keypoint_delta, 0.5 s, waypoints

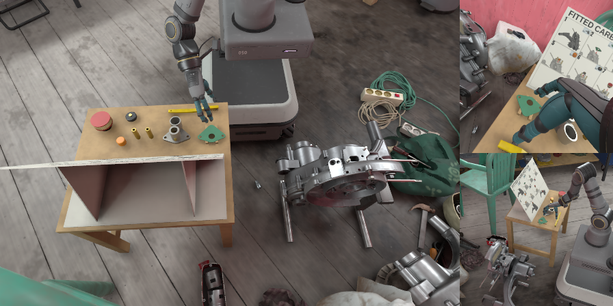R -66 605 488, 33 94 -7, -6 -5 -100, 79, tips 13 -8 104, 19 82 106, 5 86 105. Base. Camera 1099, -1 88 48, 100 1 0

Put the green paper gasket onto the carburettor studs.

R542513439413510502433520531t500514501i500500500m500492500 B500500500
